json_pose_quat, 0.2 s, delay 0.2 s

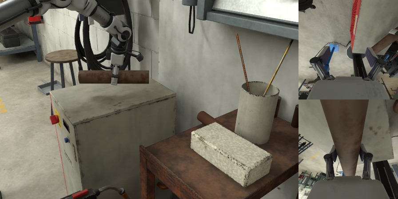R 668 -31 888, -5 23 -97, -58 -80 -16, 58. L 680 250 1077, 0 0 -100, 0 -100 0, 96. Camera 125 -1064 1363, 51 73 -45, 82 -58 0
{"right": {"position": [0.668, -0.031, 0.888], "rotation": [0.103, -0.947, 0.298, 0.059], "gripper": 0.058}, "left": {"position": [0.680, 0.250, 1.077], "rotation": [0.000, -1.000, 0.000, 0.001], "gripper": 0.096}}

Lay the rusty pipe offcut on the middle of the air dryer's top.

{"right": {"position": [0.677, 0.020, 0.851], "rotation": [0.110, -0.953, 0.275, 0.059], "gripper": 0.048}, "left": {"position": [0.680, 0.250, 1.078], "rotation": [0.000, -1.000, 0.000, 0.000]}}
